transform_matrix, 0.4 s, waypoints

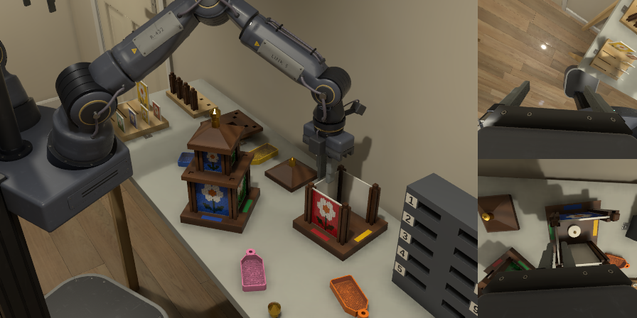R 325 -656 130, 0 0 -100, -26 -96 0, 16. L 401 382 334, 0 0 -100, 0 -100 0, 110. Base. Camera -635 -1119 885, 67 49 -56, 57 -82 -4
right matrix: 0.965 -0.263 0.000 0.325 -0.263 -0.965 -0.002 -0.656 0.000 0.002 -1.000 0.130; gripper: 0.016
left matrix: 1.000 0.000 -0.002 0.401 0.000 -1.000 0.001 0.382 -0.002 -0.001 -1.000 0.334; gripper: 0.110
base: 0.000 0.000 0.000

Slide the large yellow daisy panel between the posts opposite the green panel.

right matrix: 0.904 -0.427 0.003 0.344 -0.427 -0.904 -0.004 -0.576 0.004 0.002 -1.000 0.167; gripper: 0.026
left matrix: 1.000 0.000 -0.002 0.401 0.000 -1.000 -0.001 0.382 -0.002 0.001 -1.000 0.334
